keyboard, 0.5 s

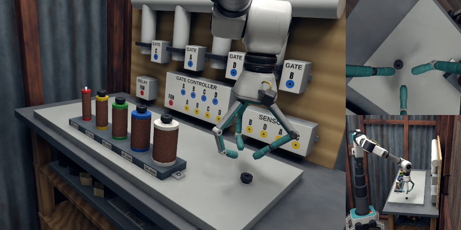R 171 281 530, 0 100 0, -86 0 50, 38, tips 0 -25 167, 22 12 168, -22 13 167. Base. Camera 1196, 2 32 95, 100 -7 0

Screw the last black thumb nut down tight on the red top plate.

> d5 f14 s3 q9 x1
